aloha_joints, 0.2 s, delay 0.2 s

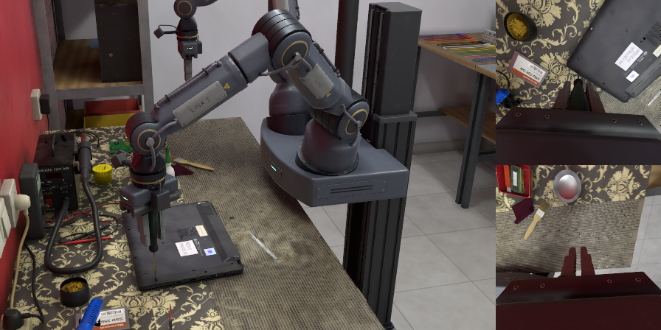R joints 0 3 -23 111 -20 59 -13, 341 -377 233, 0 0 -100, 0 -100 0, 8. L joints 25 41 8 76 -28 60 -63, 530 401 125, 0 0 -100, -84 -54 0, 26. Torso joints 498. Base. Camera 588 1452 747, -22 -89 -41, -97 23 1
[0.429, 0.714, 0.132, 1.325, -0.486, 1.042, -1.104, 0.24, -0.003, 0.054, -0.398, 1.945, -0.349, 1.036, -0.235, 0.07, 0.498, 0.000, 0.000, 0.000]

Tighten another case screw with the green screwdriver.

[0.553, 0.732, 0.329, 1.332, -0.633, 1.084, -1.944, 0.00, -0.005, 0.052, -0.397, 1.943, -0.349, 1.040, -0.233, 0.08, 0.497, 0.000, 0.000, 0.000]
